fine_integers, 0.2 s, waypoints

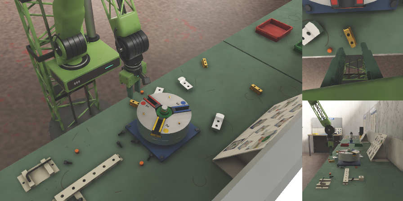R 577 -3 71, 0 0 -100, 21 -98 0, 35. Base. Camera 1188 -485 838, -50 48 -72, 67 74 2
57746,-299,7149,-31222,-3320,-72,3454,0,0,0

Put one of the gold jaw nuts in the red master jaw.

56305,-279,4449,-31003,-4949,-70,3454,-1,4,0
